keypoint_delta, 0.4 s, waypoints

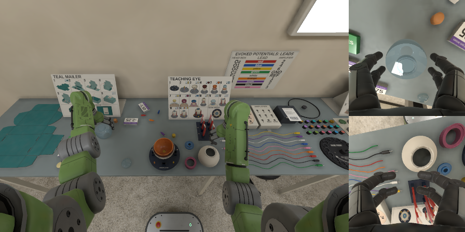R 249 658 366, 0 100 0, -99 0 13, 40, tips 18 -28 131, 18 28 131, -18 28 131, -18 -28 131. L -448 708 484, 0 100 0, 92 0 38, 102, tips 18 58 147, 18 -60 147, -18 -59 147, -18 60 147. Base. Head 0 50. Camera 784, 0 77 64, 100 0 0

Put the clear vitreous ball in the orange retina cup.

R500500500505500499496500500t500500500i500500500m500500500r500500500 L499503500494500499507500504t500497501i500504500m500506500r500494500 B500500500 E499500
